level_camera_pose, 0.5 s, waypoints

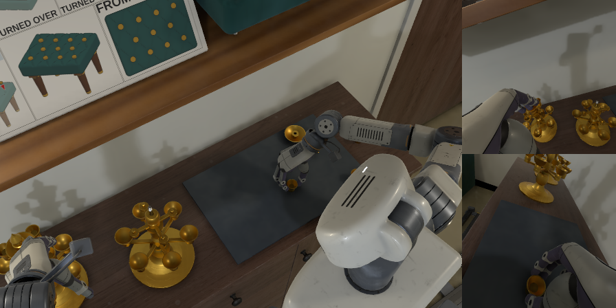R 191 1314 793, 5 97 -22, -98 0 -22, 26, tips 15 24 125, 24 65 126, 6 65 125, -10 40 66, -21 39 59. L -269 830 335, 25 94 24, 68 0 -73, 96, tips 15 12 123, 21 -106 124, 4 -106 125, -13 -107 122, -28 -104 102. Base. Camera 1351, 1 83 56, 100 -1 0
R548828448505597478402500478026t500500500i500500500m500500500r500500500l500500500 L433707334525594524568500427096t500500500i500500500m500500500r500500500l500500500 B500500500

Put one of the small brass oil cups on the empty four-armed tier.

R547824448505597478402500478008t501513497i499493498m500493498r500500494l501501495
